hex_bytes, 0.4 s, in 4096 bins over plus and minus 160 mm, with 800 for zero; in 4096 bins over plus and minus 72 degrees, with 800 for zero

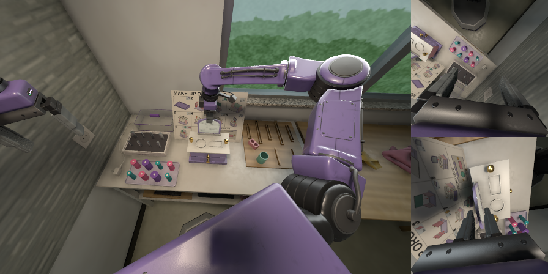R 19 473 447, 0 100 1, -5 1 -100, 24. L -355 259 186, 0 100 0, -90 0 -44, 94. Base. Head -26 54. Camera 728, 0 81 58, 100 0 0

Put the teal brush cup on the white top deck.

ABA8BF7778008008003C8800800800800800800000800800800800800
